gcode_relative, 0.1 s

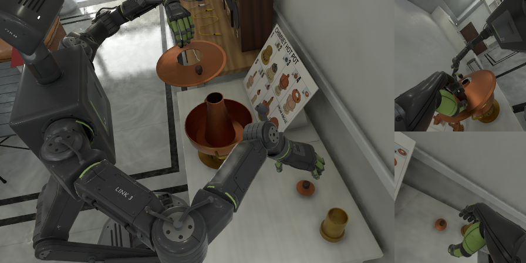R 575 -275 909, 3 11 -99, 97 -25 0, 73, tips 15 3 124, 21 91 125, 4 91 125, -13 92 122, -27 91 108. L 393 248 1073, -2 -50 -87, -6 87 -49, 15, tips 16 -32 124, 21 -65 126, 3 -60 126, -12 -56 122, -27 -57 109. Base. Camera 282 -697 1623, 7 68 -73, 95 -26 -15

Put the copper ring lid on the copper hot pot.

T1 G91 G1 X8.5 Y-17.7 Z-7.9 A0.4 B-0.1 C-1.2 S73.6
T2 G91 G1 X6.1 Y-22.0 Z5.1 A0.1 B0.0 C-1.6 S0.1
